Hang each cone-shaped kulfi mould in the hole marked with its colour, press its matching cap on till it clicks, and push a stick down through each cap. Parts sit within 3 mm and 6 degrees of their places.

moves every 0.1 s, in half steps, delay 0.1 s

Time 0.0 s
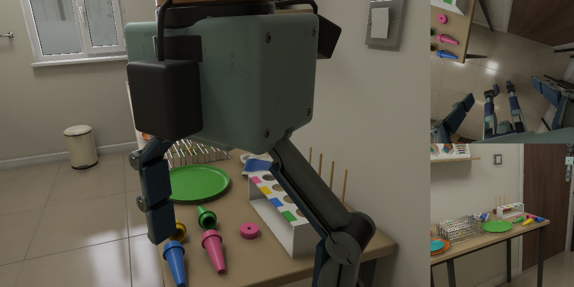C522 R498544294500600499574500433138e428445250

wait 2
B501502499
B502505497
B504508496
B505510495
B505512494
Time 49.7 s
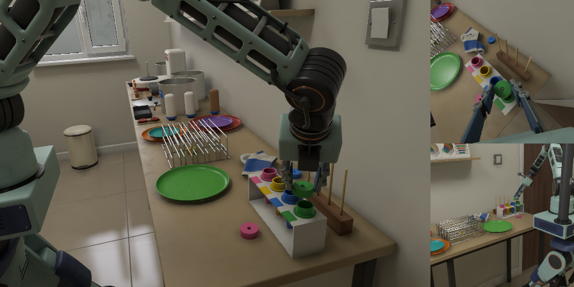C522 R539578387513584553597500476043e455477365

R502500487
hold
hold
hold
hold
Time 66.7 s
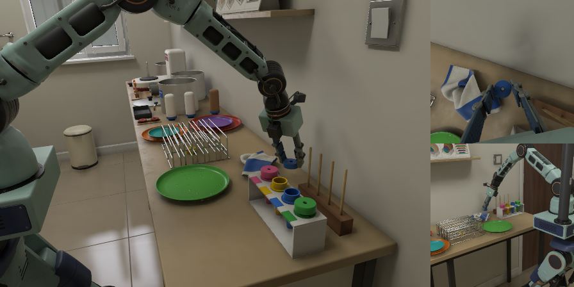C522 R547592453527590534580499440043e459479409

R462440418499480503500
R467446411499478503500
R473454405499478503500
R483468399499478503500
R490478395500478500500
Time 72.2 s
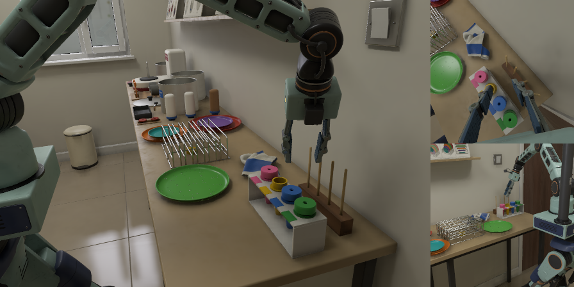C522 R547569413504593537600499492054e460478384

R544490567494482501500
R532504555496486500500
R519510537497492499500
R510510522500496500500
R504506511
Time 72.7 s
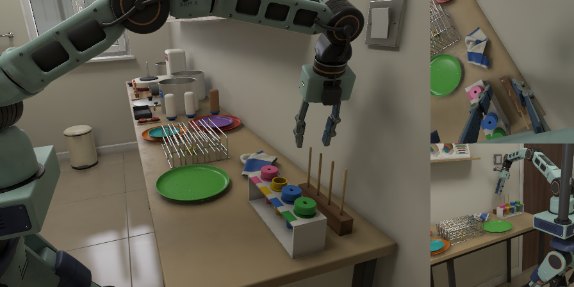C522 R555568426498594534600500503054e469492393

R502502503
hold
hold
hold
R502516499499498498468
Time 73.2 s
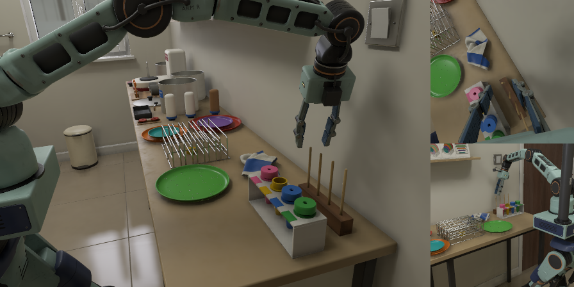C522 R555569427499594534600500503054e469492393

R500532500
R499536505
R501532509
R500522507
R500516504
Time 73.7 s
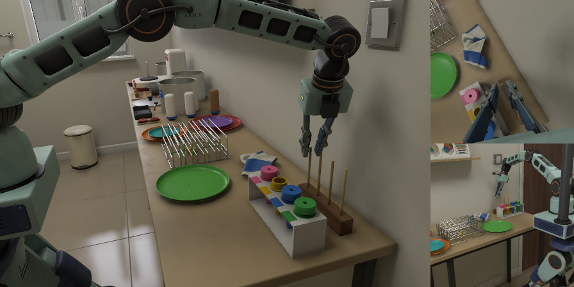C522 R555577428499594534600500504022e470494394

R499508503
hold
hold
hold
R500500500500500500478
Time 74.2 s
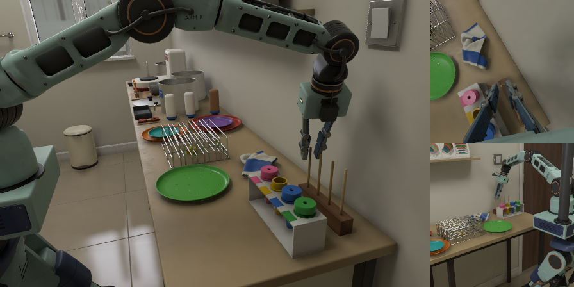C522 R555578428499594534600500504022e470494394

hold
hold
hold
hold
hold
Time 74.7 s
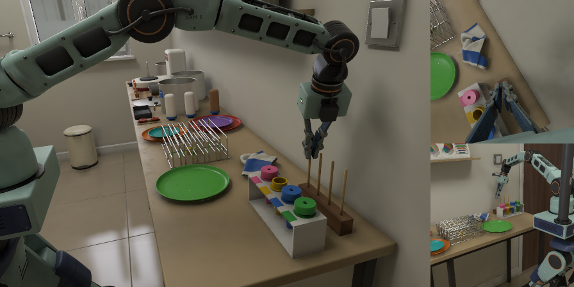C522 R555578428499594534600500504005e470494394

hold
hold
R500480500
R500458500
R499448498
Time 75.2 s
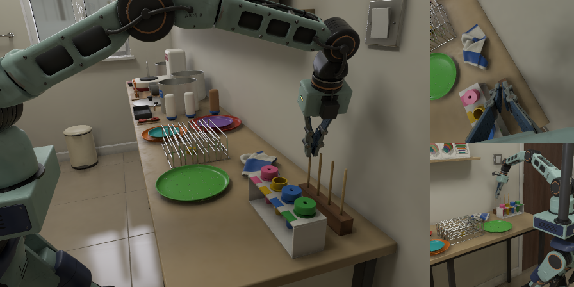C522 R555573428499594534600499504005e469493394

R498450501
R487458510
R471470521
R452474537
R436472549
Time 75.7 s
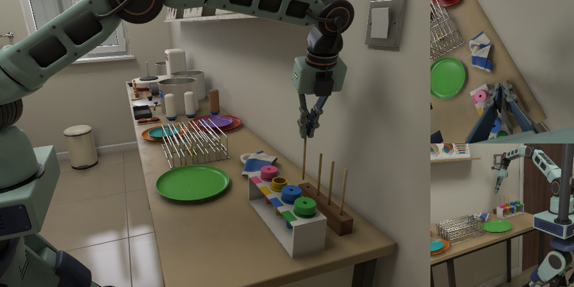C522 R549563433499594534600499504005e464483395

R425476557498500501500
R419480563
R418484566498500501500
R421486567
R424488569498500501500e451462531
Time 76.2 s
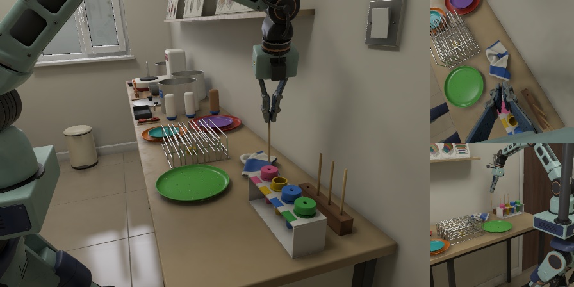C522 R528558450500594533600499503005e448465400

R426488575
R428488576
R433488576499500503500
R435488579
R432488583498500501500
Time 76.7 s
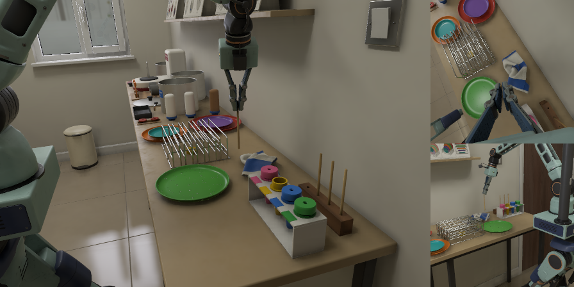C522 R508555472499595532600500503005e437458408

R436488581
R437488583
R438490584
R439492586500500500500
R441496585
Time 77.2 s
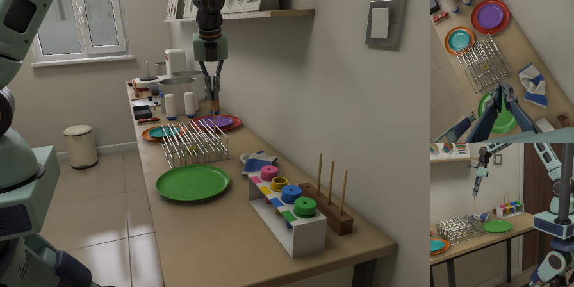C522 R491552495500595531600499503005e430457417

R441500585498502501500
R442506584
R446512578
R455514565
R463516552
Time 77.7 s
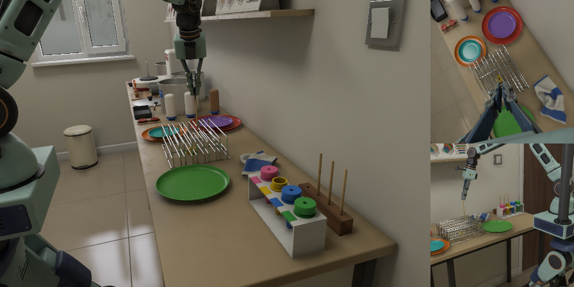C522 R477554517500596529600500502005e427460429

R478512534
R486508520
R493502508
hold
hold
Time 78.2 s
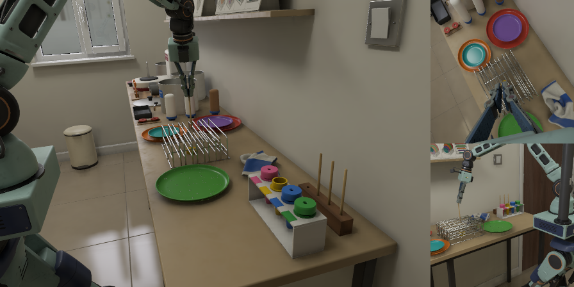C522 R473556522500595530600500502005e427462431

R500500500
hold
hold
R511510498499500505500
R520522498497500511500
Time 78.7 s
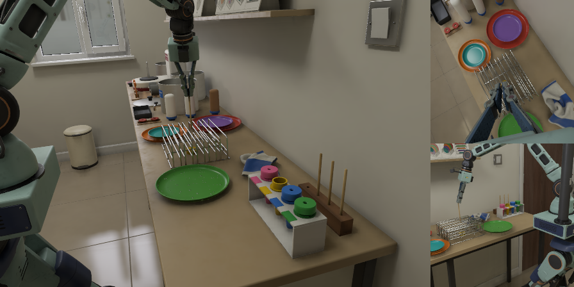C522 R474556522498596529600501502005e428463432

R522536501498500513500
R515546503498500513500
R513556502498500513500
R512562505498500513500
R506556503497502511500
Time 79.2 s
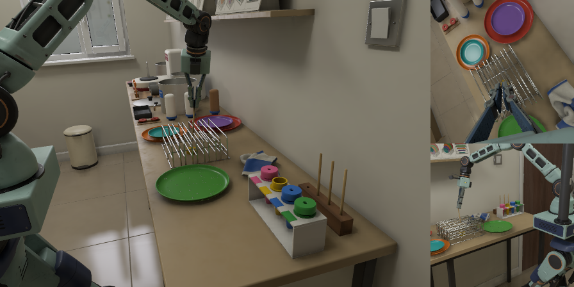C522 R478570522486595527599514502005e439474437

R502540499
R499528498499500503500
R497522499
R497514499
R497504499
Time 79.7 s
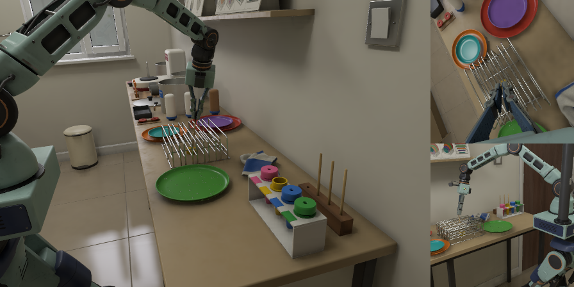C522 R478578522483595526598517501005e442478439

hold
hold
R506506499499500505500
R510508497497500511500
R512498497497500511500
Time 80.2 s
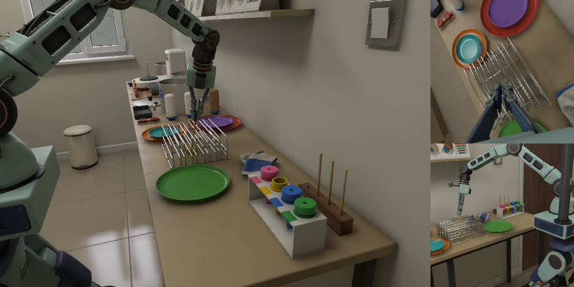C522 R479579522479595525598521501005e444481439

R512484497497500506500
R505478497501500497500
R497482495503500489500
R486486487506500478500e455438482
R477492484507500473500
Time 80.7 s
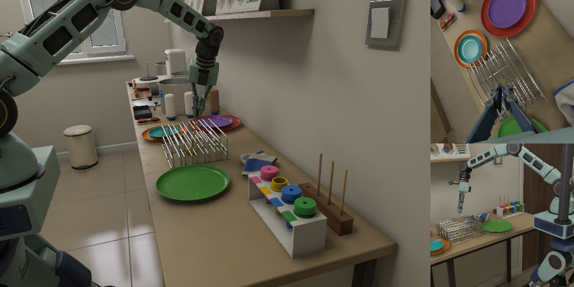C522 R479574520484595526599516501005e440475437

R471494482509500467500
R473496481509500467500
R473500481508500470500
R476504482508500470500
R480506486507500475500
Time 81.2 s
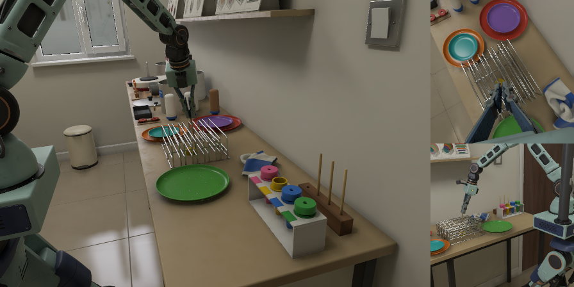C522 R472574515512593535599486502005e423459431

R488510491504500484500
R498518497
R502524499499500498500
R503516501
hold
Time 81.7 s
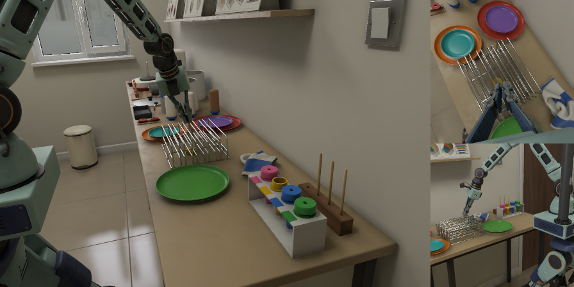C522 R471578514520591536598479501005e420458432

hold
hold
R506504503499500505500
R511506507496500514500
R517504513494500522500
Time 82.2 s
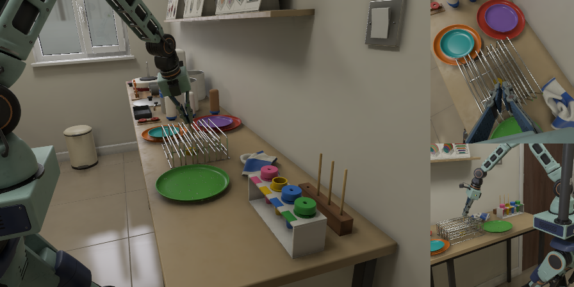C522 R472579515515593535599483501005e424460432

R520498519493500527500
R521498520491500533500
R521500520491500533500
R518504520493500532500
R517504518494500529500
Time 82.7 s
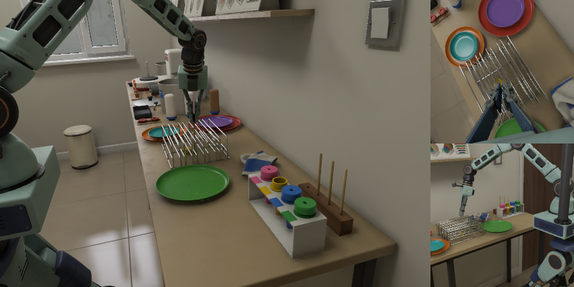C522 R477579520488596527599512501005e439474437

R515502514494500522500
R511494512496500514500
R504480507499500503500
R498466501504500491500
R489458497507500480500
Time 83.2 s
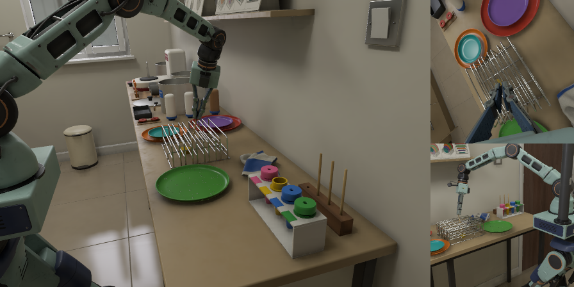C522 R480575523479595525598521501005e443480439

R480456493507500473500
R475460493507500475500
R478462494505500481500
R487452501503500489500
R493440508
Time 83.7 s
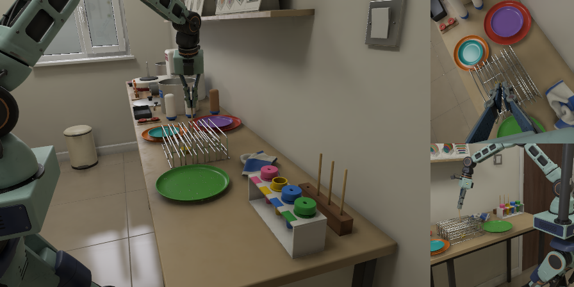C522 R474563521498595531600502502005e430464432

R494444510498498501500
R491458508498494501500
R480480502500486500500
R468496497500478500500
R461504497500474500500
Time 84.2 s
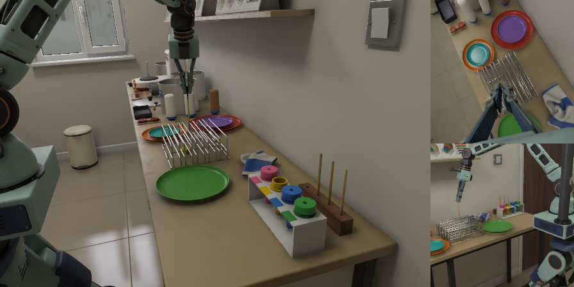C522 R470554523495595529599502512005e428462431

R464504498500474500500
R471504498501480502500
R483504498501488502500
hold
hold
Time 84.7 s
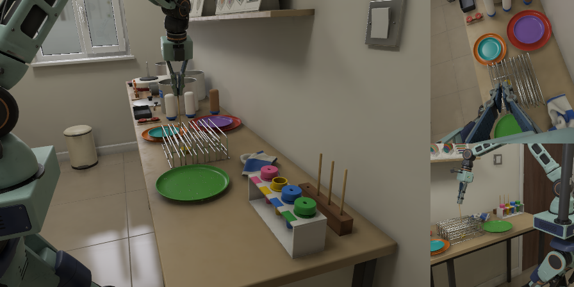C522 R463555522490595529596502527005e428461430

hold
hold
hold
R490522494502500492500
R481544490504500484500
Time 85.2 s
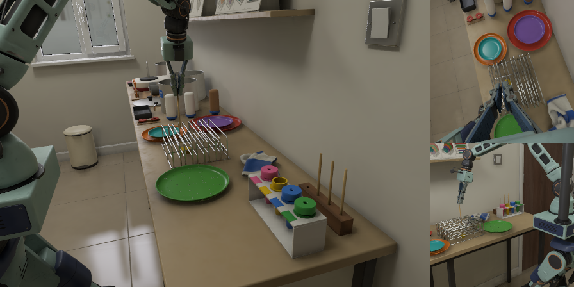C522 R463557522492595529596500527005e427461430

R475564489508500477500
R478576490507500475500
R484570493507500480500
R494550497504500486500
R501538497
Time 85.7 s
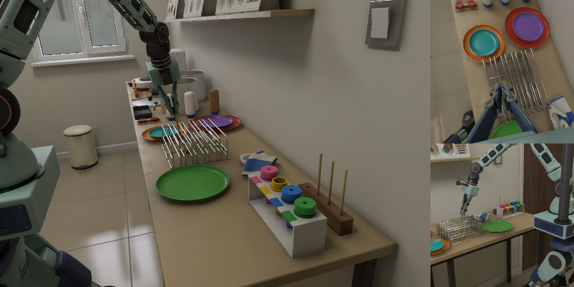C522 R458574520509593535594481527005e421458431

R504530500
R504516502
hold
hold
R505502501499500505500
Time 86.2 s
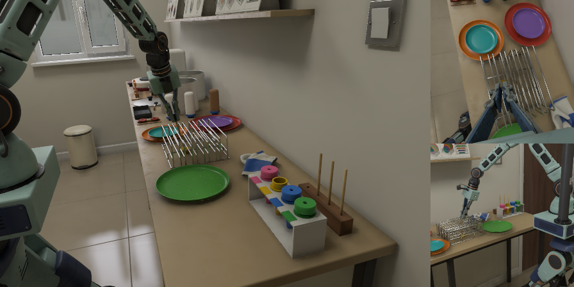C522 R459578520510593534594480527005e422460433

R512504505496500514500
R518502511494500522500
R521500513492500530500
R523500516491500533500e559554519
R523502516491498533500e556562525
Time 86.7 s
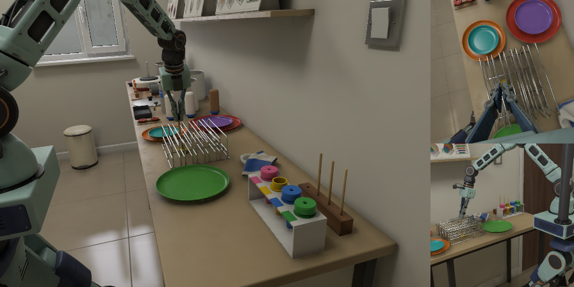C522 R464578523489595528596503527005e434469435

R521504513492500530500
R520504511493500527500
R515496510498500520500
R511484507499500510500
R504478502502500499500
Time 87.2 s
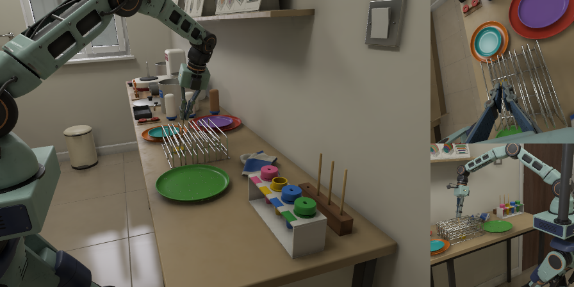C522 R468577526469592523593525527005e445483440

R494480501503500489500
R480486502504502479500
R471492503507500473500
R466496501510500469500
R468496500509500467500
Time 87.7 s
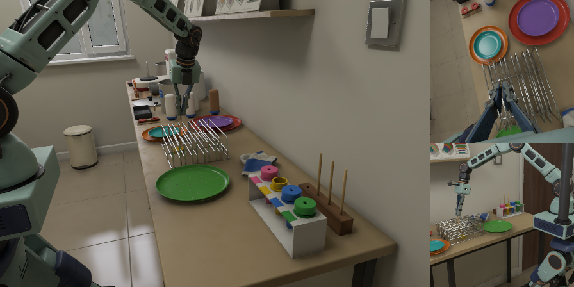C522 R463574526488595529596504527005e434470436

R466498501509500467500
R469502502508500470500
R475508501507500475500
R484510500503500482500
R494518501502500492500
